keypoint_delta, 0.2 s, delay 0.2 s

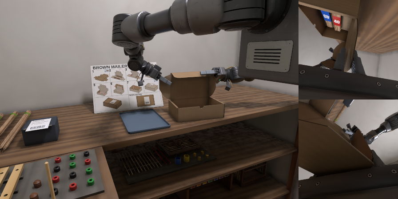R 270 164 1032, -99 0 -11, 9 -58 -81, 72. L 96 188 1019, 81 57 14, -17 0 98, 16. Base. Camera 362, -1 26 96, 100 4 0

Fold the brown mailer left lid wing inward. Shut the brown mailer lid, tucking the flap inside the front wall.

R500501500500499498498504505 L472506495503501488499501513 B500500500
